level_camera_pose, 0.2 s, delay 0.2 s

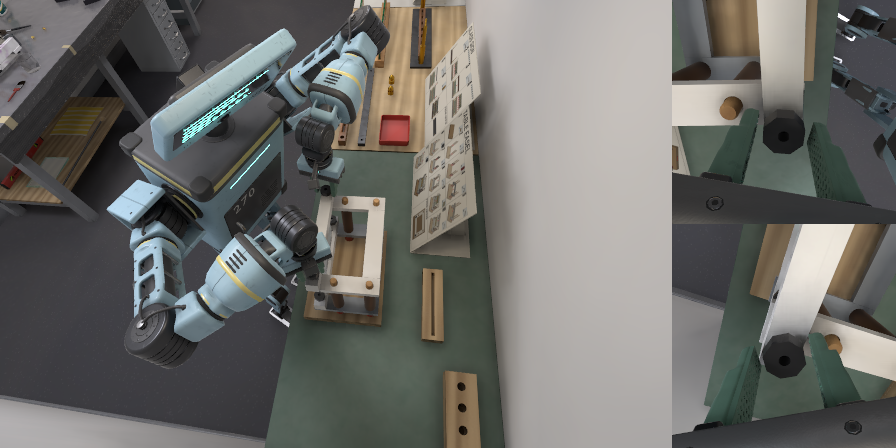R -134 787 348, 0 100 0, 91 0 41, 40. L -103 788 596, 0 100 0, -93 0 36, 41. Base. Camera 1084, -8 85 52, 100 9 0
R466697337500600500591500541040 L474697399500600500407500536041 B500500500

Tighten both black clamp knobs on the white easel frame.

R466697337500600500577500564000 L474697399500600500400500510001
